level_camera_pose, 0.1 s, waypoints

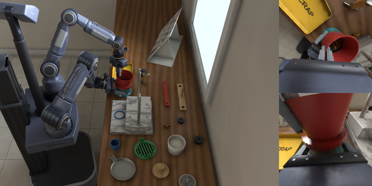R -71 1363 1360, 93 34 11, 12 0 -99, 99. L -98 1274 1395, 1 99 -17, 77 -12 -62, 5. Base. Camera 1396, 2 72 69, 100 -3 0
R482841590593534511512500401099 L475819599501599483577488438005 B500500500

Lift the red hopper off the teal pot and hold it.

R482841590593534511512499401085 L474819598502599485584490446000 B500501500
